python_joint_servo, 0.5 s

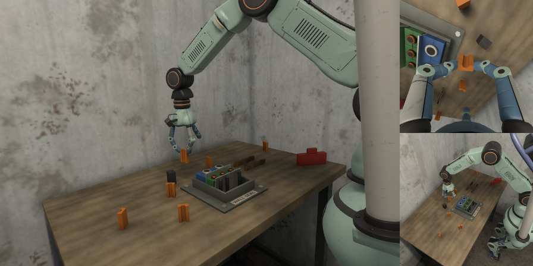R joints -16 34 87 -3 51 24, 524 155 136, 1 0 -100, 99 -10 1, 89, tips 0 -25 147, 18 12 147, -97 56 127. Torso joints 275. Base. Camera -186 625 397, 77 -59 -24, -62 -78 -6
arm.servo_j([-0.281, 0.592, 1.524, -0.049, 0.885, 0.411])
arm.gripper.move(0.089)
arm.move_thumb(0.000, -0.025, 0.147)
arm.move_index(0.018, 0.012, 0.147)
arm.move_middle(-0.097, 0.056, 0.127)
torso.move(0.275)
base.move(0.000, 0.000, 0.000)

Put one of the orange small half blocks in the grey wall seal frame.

arm.servo_j([-0.346, 0.333, 2.028, -0.073, 0.648, -0.501])
arm.gripper.move(0.075)
arm.move_thumb(0.000, -0.019, 0.145)
arm.move_index(0.012, 0.004, 0.144)
